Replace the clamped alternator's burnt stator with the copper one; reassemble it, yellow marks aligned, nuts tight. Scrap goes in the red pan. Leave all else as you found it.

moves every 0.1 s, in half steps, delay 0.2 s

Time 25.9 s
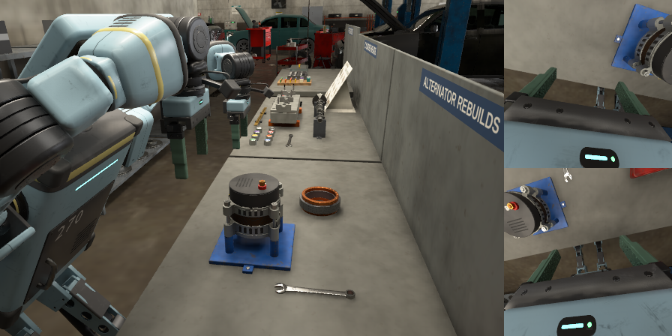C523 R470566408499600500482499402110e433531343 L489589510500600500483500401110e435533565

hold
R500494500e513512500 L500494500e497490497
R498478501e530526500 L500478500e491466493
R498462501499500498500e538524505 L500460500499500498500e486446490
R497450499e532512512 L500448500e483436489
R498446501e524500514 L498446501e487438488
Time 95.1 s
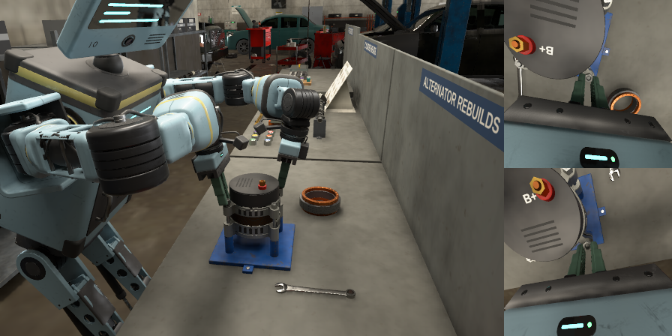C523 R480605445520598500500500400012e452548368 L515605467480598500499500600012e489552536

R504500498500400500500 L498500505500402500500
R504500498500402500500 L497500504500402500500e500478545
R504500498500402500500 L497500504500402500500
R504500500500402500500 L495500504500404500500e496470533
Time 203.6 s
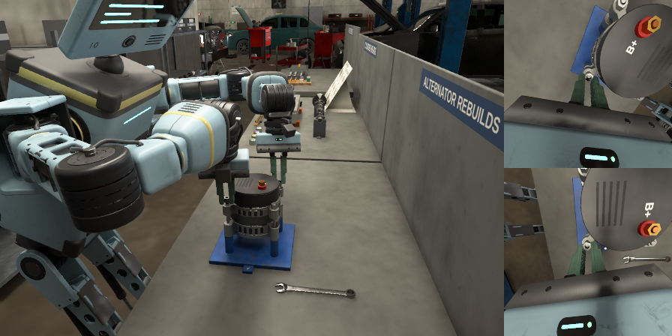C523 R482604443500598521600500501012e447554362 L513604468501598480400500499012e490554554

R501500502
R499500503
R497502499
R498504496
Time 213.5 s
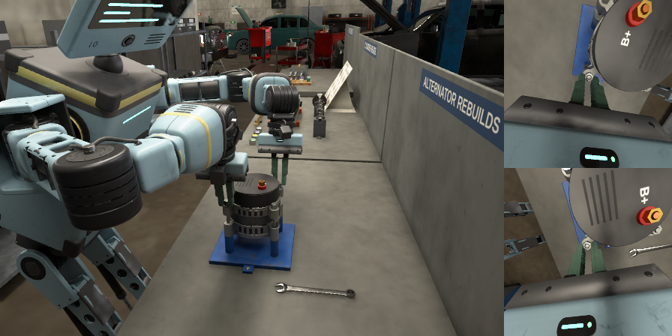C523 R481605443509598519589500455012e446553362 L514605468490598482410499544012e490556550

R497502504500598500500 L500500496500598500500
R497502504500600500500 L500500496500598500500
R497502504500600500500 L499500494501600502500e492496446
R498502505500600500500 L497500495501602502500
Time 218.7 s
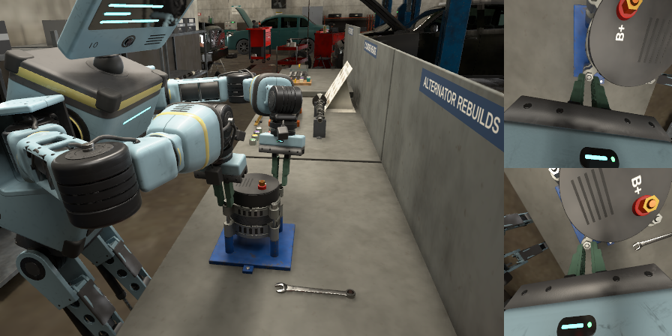C523 R481606443510598518587500450012e447552362 L514605468490598483413500549014e490556548

R497502504502600499500 L500500496501598502500
R498502505500600500500e527486529 L500500496501598502500e494496447
R500502504500600500500 L497500495500600500500
R500502504500602500500 L497500495500604500500
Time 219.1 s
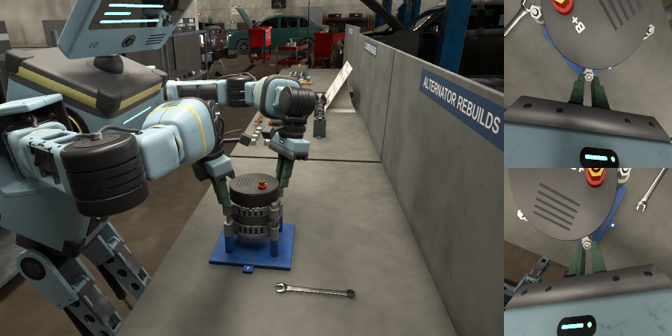C523 R480606444520598504522500402012e451549367 L515605467480598496478500597014e490556537

R500500504500594500500e528490535 L496500495501594502500
R501500502500556500500 L496500497501554502500
R501500502500518500510 L497500499501518502510
R500500500500502500507 L498500501500502500505
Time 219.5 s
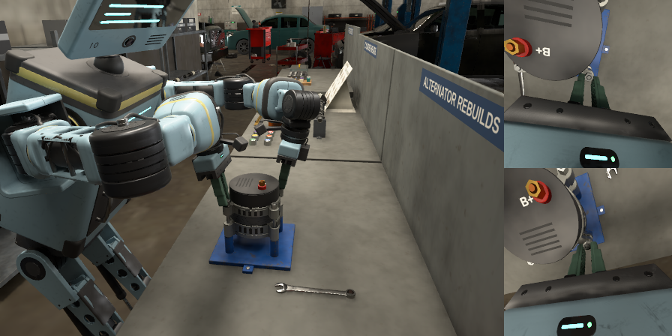C523 R480606445519598492463500407012e456547374 L515605466481598508537500593014e488556529

L498500501
hold
hold
hold
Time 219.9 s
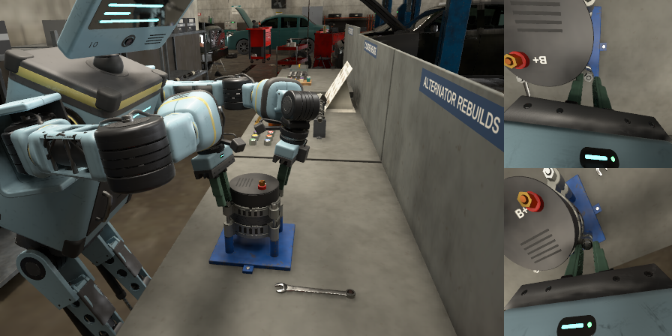C523 R480606445519598492460500408019e456547374 L515605466481598508539500592019e488556529

R500500500500454500500 L499500503500456500500e505498515
R499500498500410500500 L500500504500410500500
R500500496500396500500 L500500504500396500500
R500502496500398500500e468510462 L500502504500400500500e508502549
R502500495500402500500 L500500504500402500500
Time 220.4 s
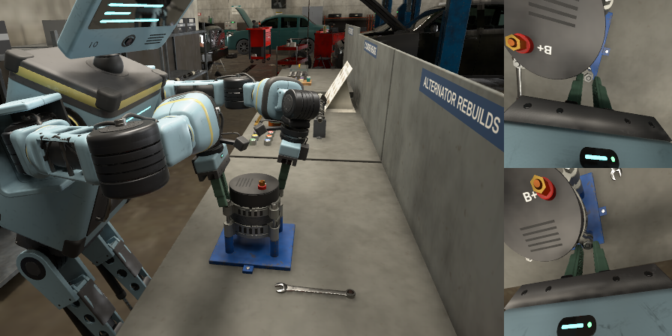C523 R480606445521598500502500400019e452549368 L515605467479598500498500600019e489557536

R503498496500402500500 L498498505500402500500
R503500496500402500500 L497500504500402500500e502496546
R503502496500402500500 L497500504500402500500
R504500498500400500500e496504497 L496500502500400500500
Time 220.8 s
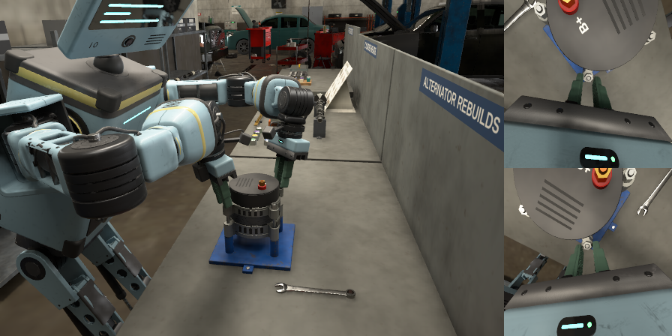C523 R481606444513598516575500434019e447552362 L514605468487598485425500566019e490556547

R505500497499400498500 L495502503501400502500
R506500499499414498500 L496500502498414501500
R502502499498452501500 L498500501498452501500e500488509
R500500500500496500481 L500498500500496500481
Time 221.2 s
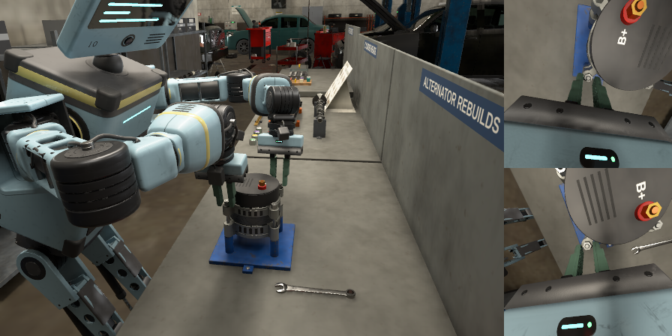C523 R481606443502598521600500491019e447553362 L513605468498598480400500509019e490555553

R496498502500546500500 L502500499501546502500
R496500502499582498500 L504502498501582502500
R496500502499596498500e497486499 L504502498500598500500
R495500504500600500500 L503502496500600500500
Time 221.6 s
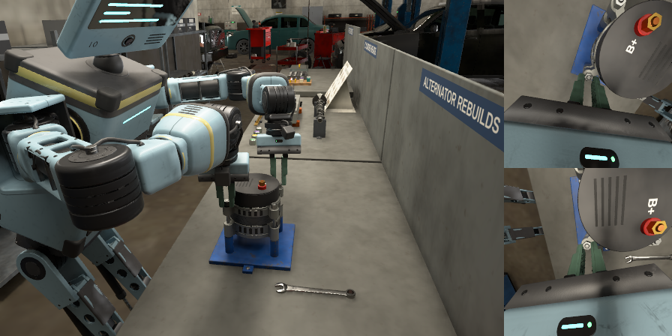C523 R481606443503598520598500482012e446553362 L514605468496598480402499518014e490555551

R497500504502600499500e510482511 L503502496500598500500e499502456
R497500504502598499500 L501502497500598500500
R498500505502598499500 L500502496500600500500
R498500505502598499500 L500502496500600500500
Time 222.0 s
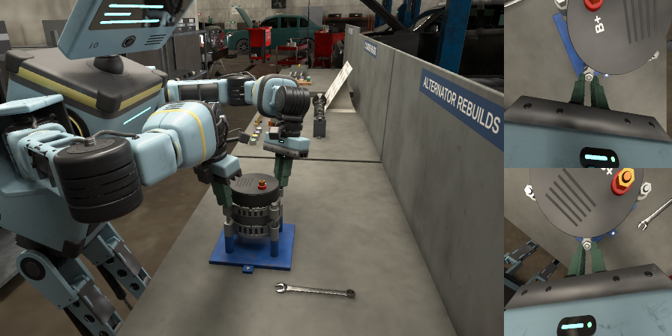C523 R480606444518598511553500415012e448550364 L515605467482598489447500585012e490556543

R499500507502600499500e531484536 L499502494500602500500e493494448
R499500507503604501500 L497502495501604502500
R501500506502588499500 L498502496501588502500
R500500504500546500500 L496502497500546500500
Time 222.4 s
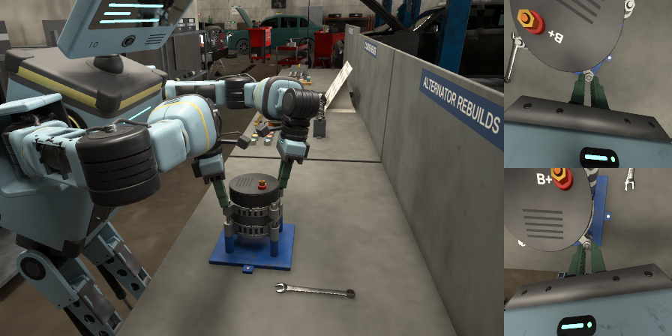C523 R480606445521598498490500400012e455547371 L515605466479598502510500599012e489556531

R499500503500492500510 L498502501500492500510
R499500498501438502507e479502475 L499502503500438500507e505500524
R500500496501406502500 L500500504500406500500
R500500496500398500500 L500498504500398500500
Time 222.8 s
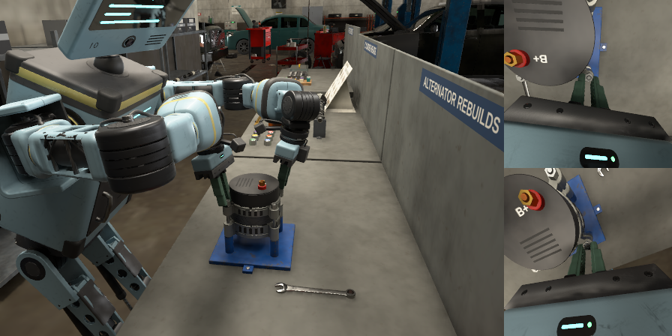C523 R480606445520598496481500402021e455547372 L515606466479598505520500598019e489556531

R500502496500400500500 L498502505500400500500e508502554
R502500495500400500500 L498500505500400500500
R503498496500402500500e478508477 L498500505500402500500
R503498496500402500500 L497500504500402500500
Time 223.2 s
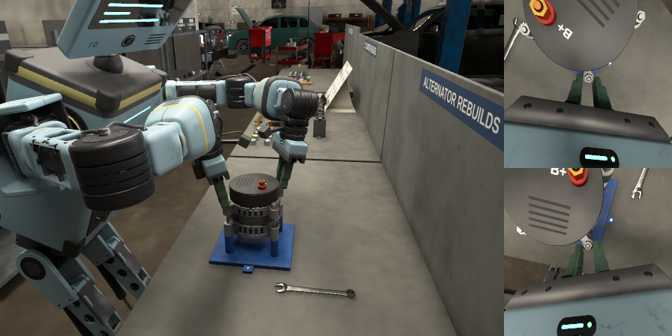C523 R480606444518598511553500415019e448551364 L515606467482598489447500585019e490556543

R505500497500402500500 L497500504500402500500e500490542
R505502497498402501500 L496500502500402500500
R504500498499400498500e509508509 L496500500500402500500
R502500499499426498500 L496500500500426500500
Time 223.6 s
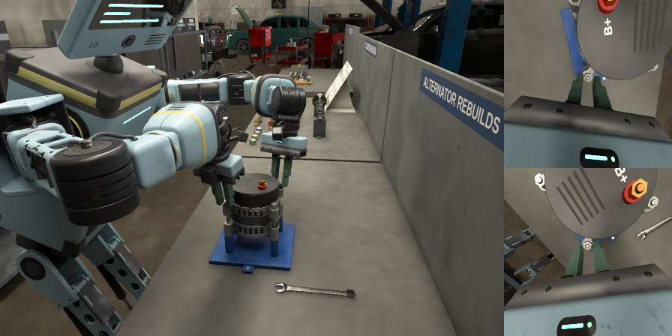C523 R481606443507598520593501463019e446553362 L514606468492598481407500537019e490555552

R502500499500466500481 L498498501500466500481
R500500500500516500500 L502500499501516502500
R496500502500564500500 L501500497501564502500
R496500502500592500500e493486495 L503500496501592502500e500508473
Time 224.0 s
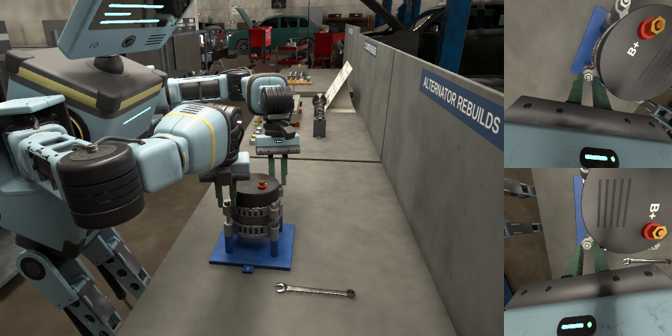C523 R481606443500598521600500499013e447554362 L514605468500598480400500501012e490554553

R496500502500598500500 L503500496500600500500
R497500504500598500500 L502500495498600501500
R497502504500600500500 L500500496498602501500
R497502504502600499500e519482520 L500500496498602501500e498500450
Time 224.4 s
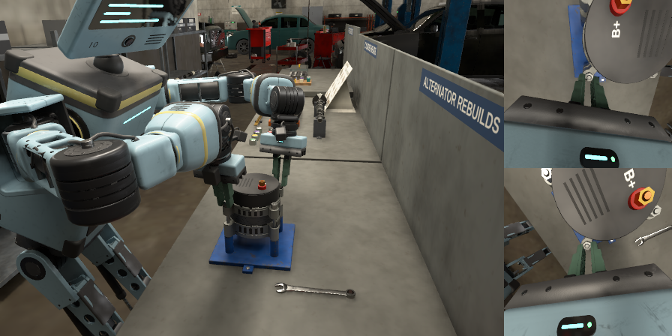C523 R481606444513598515575500434012e447551363 L515606468487598485424500565012e490556547

R498502505502598499500 L499500494501600502500
R498502505500598500500 L497500495501600502500
R499500507500602500500 L497500495499604503500e491494449
R501500506500604500500 L496500495499606503500
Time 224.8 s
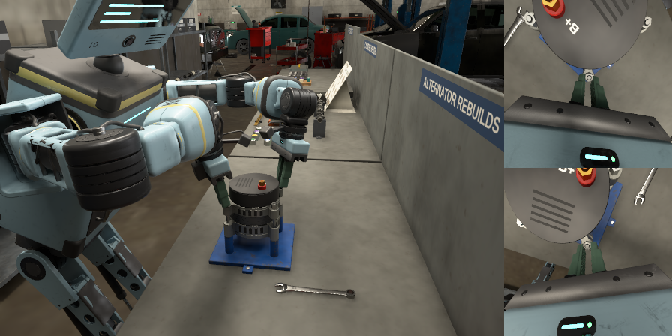C523 R480606444520598504521500402012e452548368 L515606467480598496479499598012e489556536

R500500504500570500500 L496500495501574502500
R499500503500526500510 L496500500501528502510
R500500500500474500507e493500490 L496500502498476501507
R500500500502432499500 L497500504500434500500
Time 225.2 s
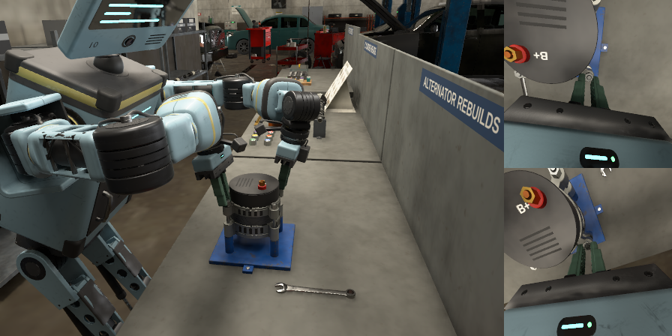C523 R480606445519598492462500408013e456547374 L515606466481598509538499592012e488555529

R501500497500412500500e473506467 L497500504500414500500e508502539
R502500495500408500500 L499498503500408500500
R503500496500408500500 L497500504500408500500
R504500498500412500500 L496502502500412500500e504500545
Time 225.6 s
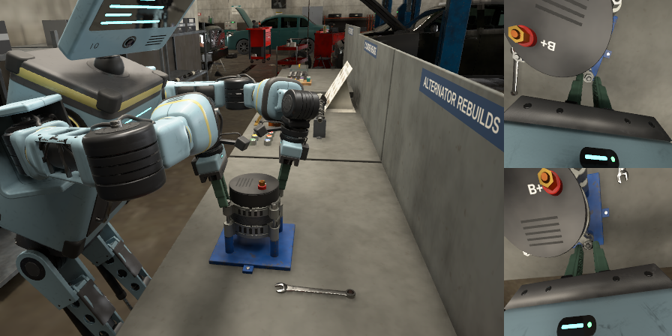C523 R480606445521598502510500401019e451548367 L515605467480598498491500600019e490556537

R504500498500440500500 L498498501500440500500
R502500499500478500481 L498498501501476502481
R500500500500528500500 L500502500501528502500
R499500503500572500500e519486520 L500500500500574500500
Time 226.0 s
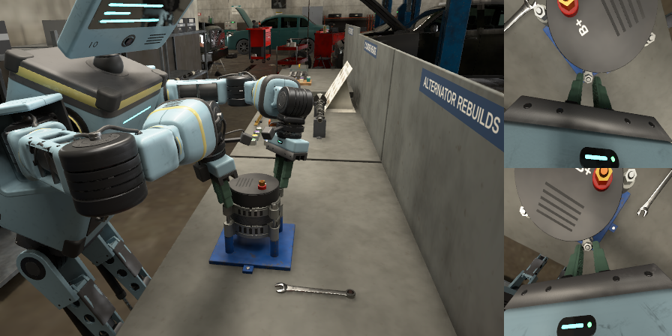C523 R481606444517598513558500419018e448550364 L514605467483598488442500581018e490556543

R499500503500596500500 L499500498500596500500e495498453
R500498504500598500500 L499500498500598500500
R499498503500568500500 L499500498500568500500
R499498503500524500510 L500500500500524500510
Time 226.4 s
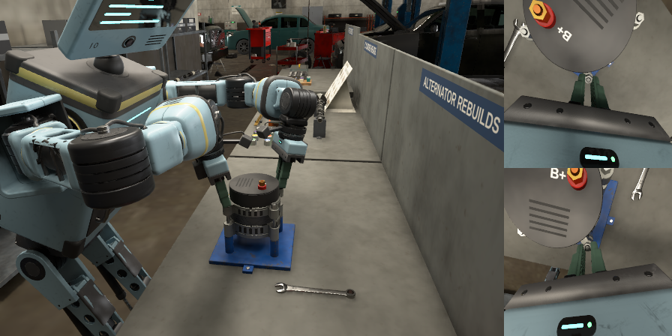C523 R481606445521598500500500400012e453547369 L514605467479598501501500600012e489556535

R500498500500474500507 L500500500500474500507
R500500500500432500500 L501500502500432500500e504498531
R501502497500412500500 L499502503500412500500
R501500497500408500500 L499500503500408500500
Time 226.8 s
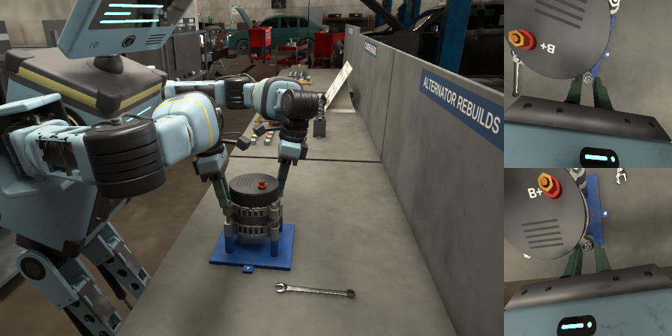C523 R481606445521598501504500400019e452548368 L514605467479598500497499600019e489556536

R501500497500408500500e478508477 L499502503498408501500e506500544
R502500499500410500500 L501498502498410501500
R500500500500440500500 L498498501500440500500
R500500500500478500481 L500500500500478500481
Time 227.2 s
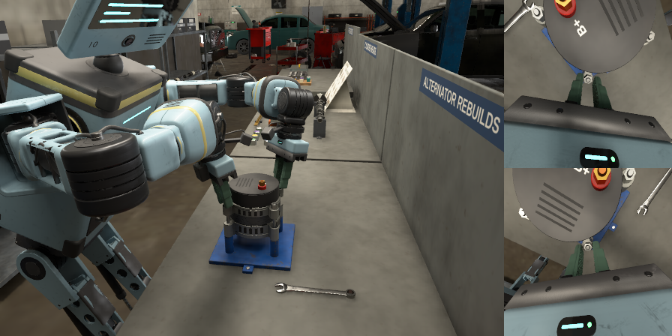C523 R481606444516598514566500425019e447550363 L514606467484598487434500575019e490556546

R500500500500526500500 L499500498500526500500
R498500501500566500500 L502500499501566502500
R498500501500588500500e516484519 L499500498501588502500e497498457
R498500501500592500500 L499500498500592500500
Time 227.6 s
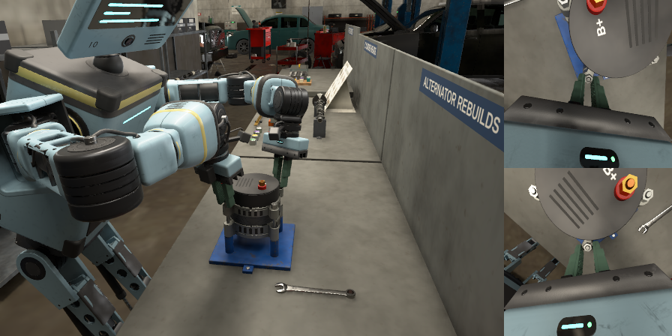C523 R481606444515598515568500427019e448550364 L514605467485598486432500573012e490557544

R499500503500592500500 L499500498500592500500
R499500503500590500500 L499500498500590500500
R499500503500560500500 L499500498500562500500
R499500503500524500500 L499500498500526500500
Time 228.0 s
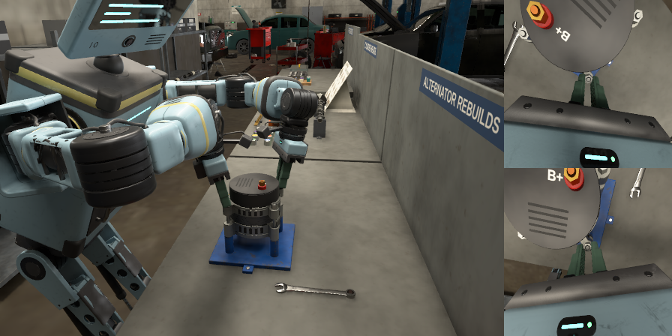C523 R481606445521598500499500400014e453548369 L514606467479598501501500600012e489557534

hold
L498500501
hold
R498500501500500500510 L498500501500496500510
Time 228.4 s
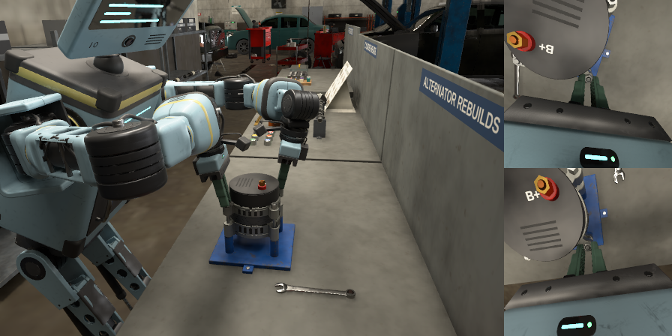C523 R481606445521598497488500401013e454548371 L514606467479598503513500599012e489557533

R498500501500500500505e498492501 L498500501500468500507e503494514
L499500503500432500500
R501498502 L501500502500412500500
L501502502500406500500e505502547
L501500502500406500500
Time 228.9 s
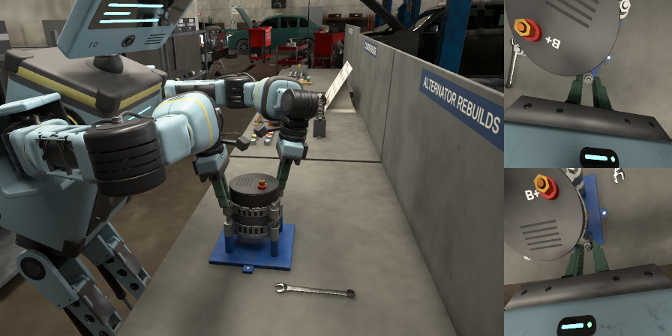C523 R481606445521598497488500401018e454546371 L514606467480598494471499596019e490557539

L499498503500410500500
L498500501500438500500
L500500500500474500481
L500500500500496500500
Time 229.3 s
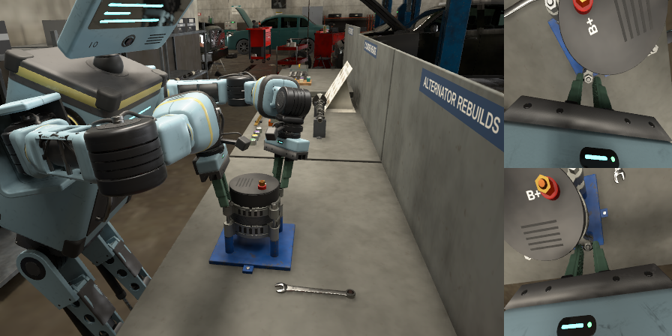C523 R481606445521598497488500401018e454546371 L514605467486598485424500565019e490557547

L500500500500504500500
L500500500500528500500e499494489
L500500500500556500500
L500500500500572500500
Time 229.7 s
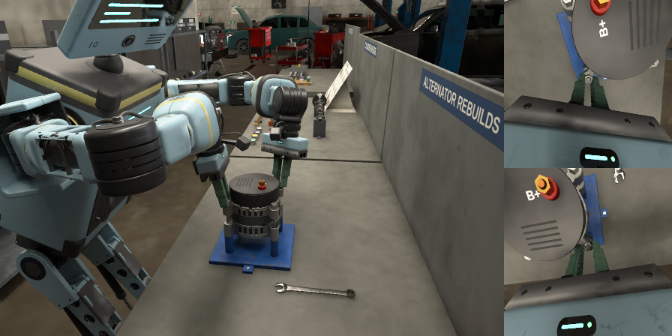C523 R481606445521598497488500401018e454546371 L514605467487598484422500563012e490556546

L500500500500578500500
L499500498500578500500
L499500498500574500500e495492462
L499500498500552500500
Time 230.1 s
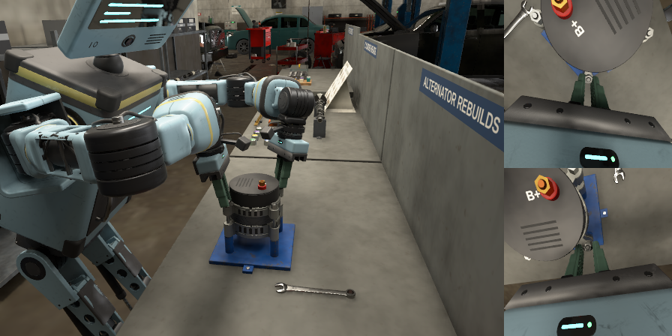C523 R481606445520598497488500401018e454546371 L514606467480598493466500594012e490557539

hold
hold
hold
R499500498500462500500 L498500501500462500510
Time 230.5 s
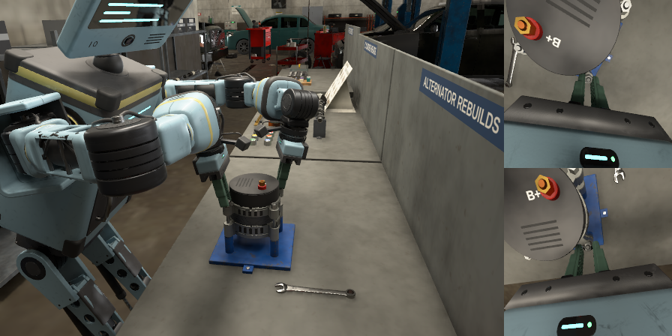C523 R481606445520598497488500401018e454546371 L514606467479598499495500600012e489556535

R501500497500422500500 L499500503500422500507
R501500497500408500500 L499500503500408500500e507500546
R499500498500408500500e475510472 L501500502500408500500
R499500498500406500500 L499500503500406500500
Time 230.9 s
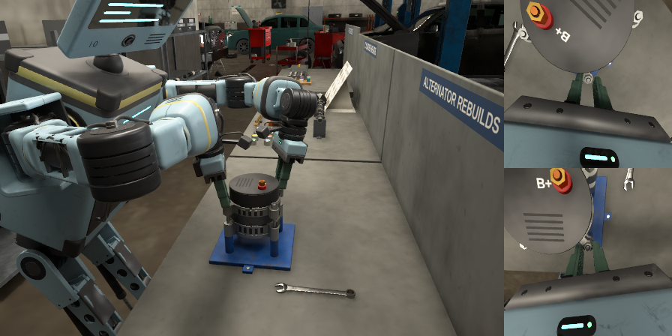C523 R481606444520598507533500405018e450549366 L514606467482598490452500587019e490557542

R502498499500406500500 L498498501500412500500
R502502499500406500500 L498500501501446502500
R504500498500412500500e496506495 L501500502501480502481
R502500499500446500500 L502500499500498500500
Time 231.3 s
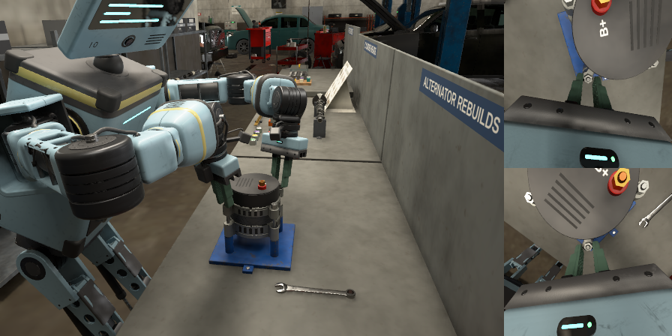C523 R481606444511598518586500449018e447552362 L514605467490598482412500547019e490556549

R500500500499480498482 L500500500500508500500
L500500500500542500500
R500500500500508500500 L502500499500576500500
R498500501500536500500 L501500497500592500500e499500461
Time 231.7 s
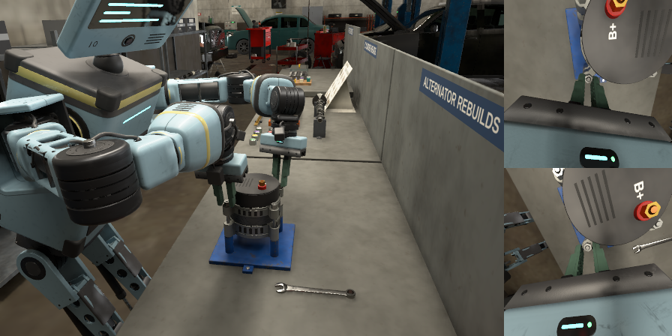C523 R481606444506598520596500471013e446552362 L514605467488598483417500556012e490556548

R498500501500564500500 L501500497500594500500
R498500501501576502500 L499500498500596500500
R498500501501580502500e507482510 L499500498500592500500
R496500502500582500500 L499500498500560500500
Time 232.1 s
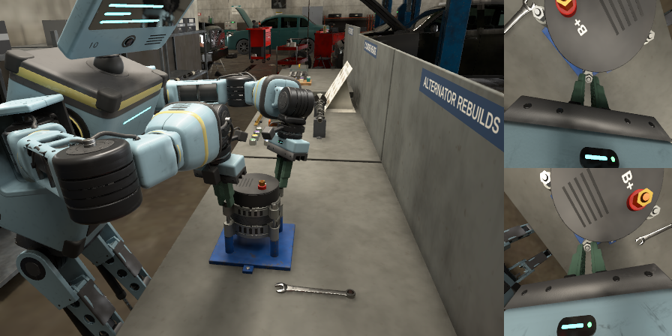C523 R481606444512598517581500442012e447551363 L514605467480598493463499593012e490557538

R496500502500582500500 L500500500500524500500
R497500504501582502500
R497500504503578501500
R499500503502550499500
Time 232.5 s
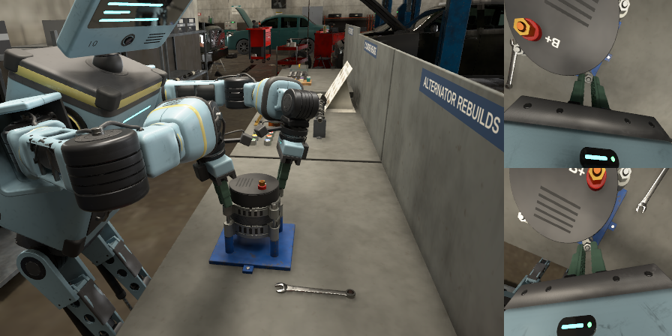C523 R481606444520598507535500406012e450548367 L514605467479598500497499600013e489556535

R499500503500520500500
hold
hold
R498500501501502502510 L500500500500502500510
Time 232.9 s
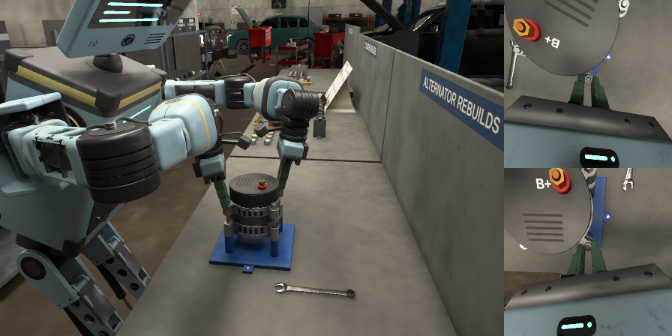C523 R481606445521598501506500400013e452548369 L514605467479598500498499600013e489556535

R498498501501502502505 L500500500500502500505
hold
hold
L500498500
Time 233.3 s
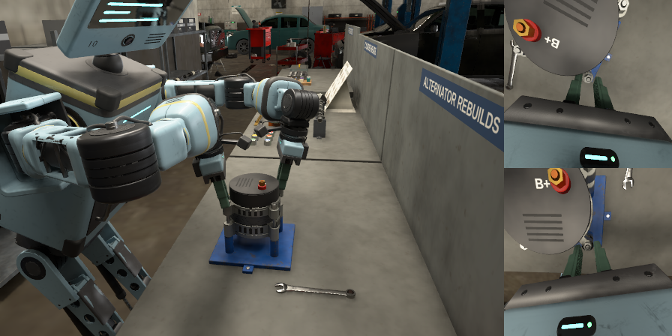C523 R481606445521598501505500400018e452548369 L514605467479598500498499600018e489556534

hold
R498496501 L503494501
R479486499 L521484503500498500500
R461476492e484480486 L536470509499494498522
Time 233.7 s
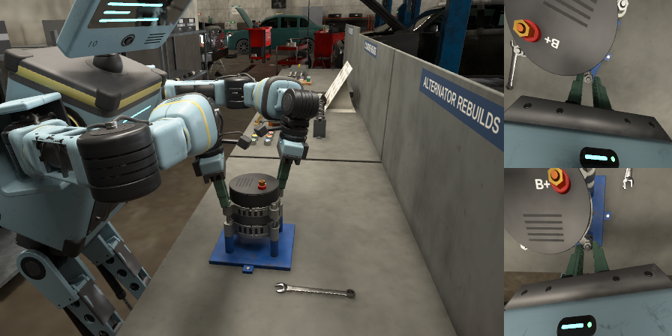C523 R481606445520598501505500400018e452548369 L514605467479598500498499600018e489556534

R461486466501502502500e465488466 L516466532500478496500e504478540
R470500439501506506530e446504448 L484468559500460496500e509480596
R500508427500510509500 L463464580501446493500e504476627
R541516424499512512500 L452466594503436492500
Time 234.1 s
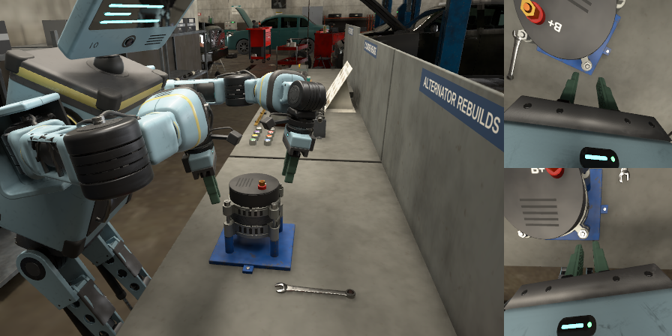C523 R474602440520598501504501400018e445546362 L518599472481598498487499599040e490552543

R576518432500512513500 L448460603505432491500
R595518445500512513500 L446460609505430493500
R608518461499512512500 L445458611508428494500
R613518476501512511500e549506541 L445458611508426494500e455468609
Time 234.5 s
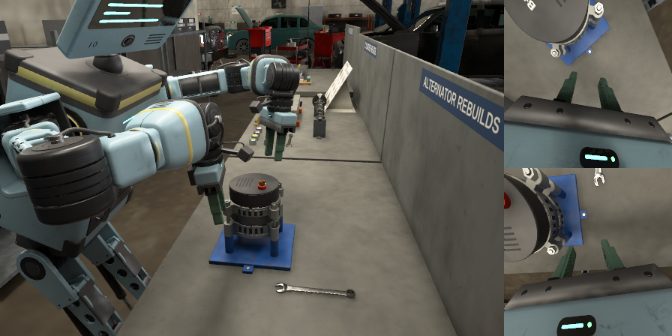C523 R484606424511599500495501400048e441550358 L508591492490599493443500582040e486547572

R613524481502510508500e554506547 L445458611509428496500e444468600
R609532478501510506500e553514550 L444460609510430497500e441472593
R602544473500508504500e549524550 L452466592509440500500
R596558464499506503500e543534548 L464476568507456501500
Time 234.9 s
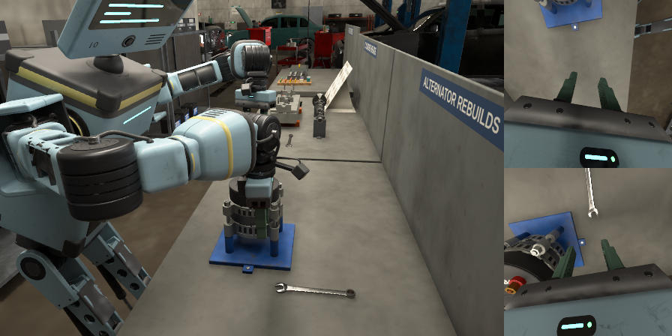C523 R511612418502600500486501401048e451552367 L495581519499600497407501536040e475541594

R579558466500506500500e536530542 L479486539504474500500
R554548474 L492496515
R532526484
R513512494 L500500500
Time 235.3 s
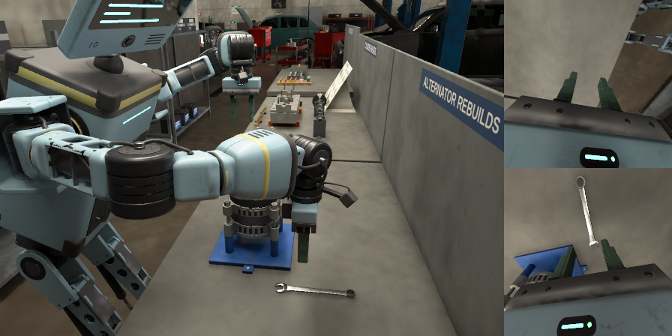C523 R526622411499600501482501402048e459559375 L490577529500600500401500514040e469539602

R504502500
hold
hold
hold
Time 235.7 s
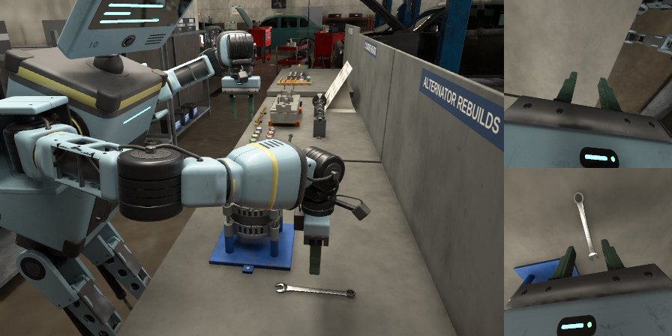C523 R529625410500600501482501402048e459560376 L490577529500600500401500514040e469539601

R501524502500500500484
R504548503
R504562503498500501500
R504558500
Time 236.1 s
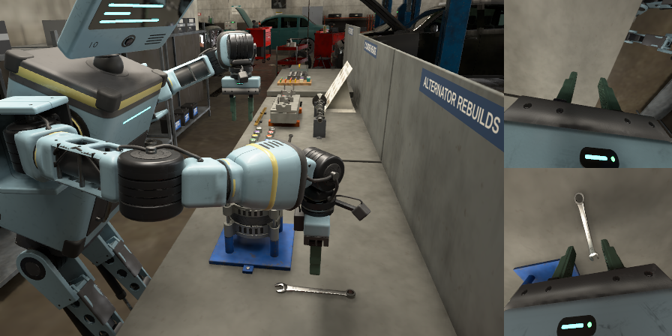C523 R529628410500600500482500402037e460562377 L490577529500600500401500514040e469539601

R502548499
R500534500
R501524502
R501522502
